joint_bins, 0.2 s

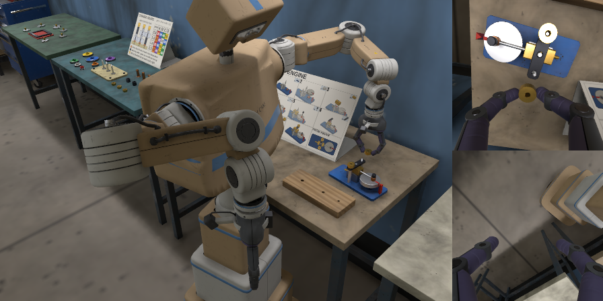R joints 139 55 -122 125 -83 26 29, 305 -359 1157, 0 0 -100, -57 82 0, 80, tips 0 -49 146, 0 48 147. L joints 93 68 -107 114 -76 -5 132, 310 419 981, 1 0 -100, -100 4 -1, 20, tips 0 19 146, 0 -18 146. Torso joints 623. Base. Camera 604 -813 1794, -50 67 -55, 82 57 -7

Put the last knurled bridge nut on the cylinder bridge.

128 128 127 128 129 127 128 163 128 128 128 128 128 128 130 126 121 140 132 124 178 10 128 128 128 128 128 128 129 128 128 128
